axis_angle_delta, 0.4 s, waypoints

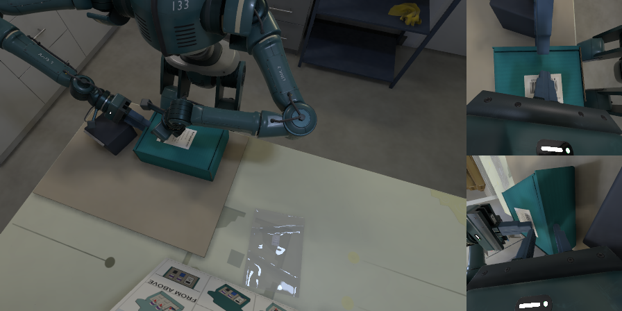R 309 -57 103, 2 80 -60, 1 -60 -80, 36. L 310 10 108, -15 -55 -82, -96 27 0, 0. Base. Camera 687 375 810, -44 -14 -89, -29 96 -1

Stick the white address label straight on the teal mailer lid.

right position: 0.0 -1.3 1.9; gripper: 4.0
left position: 0.1 0.5 1.5; rotation: -0.71 0.44 0.55 0.1; gripper: 4.0
